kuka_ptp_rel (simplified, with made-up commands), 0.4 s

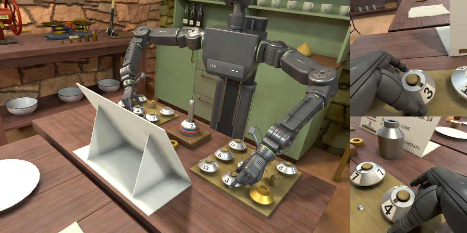R joints 57 85 -87 110 112 -21 0, 439 -299 794, -9 52 -85, 99 17 0, 58, tips 13 -9 104, 12 86 105, 6 36 62, -8 34 55, -18 33 50. L joints 84 52 -114 74 105 -14 34, 643 283 793, 9 -52 -85, -98 -18 0, 45, tips 13 0 105, 12 -77 106, 5 -37 58, -8 -34 52, -17 -33 47. Torso joints 646. Base. Camera 1342 441 1346, -78 -45 -45, -53 84 8

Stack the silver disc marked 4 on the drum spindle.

R: GRIP(57.7)
L: PTP_REL {A1 5.72, A2 2.53, A3 -0.03, A4 4.74, A5 -2.01, A6 -4.81, A7 2.27}
L: GRIP(29.6)
L: SET_middle({middle_x 0.0, middle_y 0.0, middle_z -1.6})
L: SET_ring({ring_x 0.0, ring_y 0.1, ring_z -1.3})
L: SET_little({little_x -0.5, little_y -0.1, little_z -2.1})
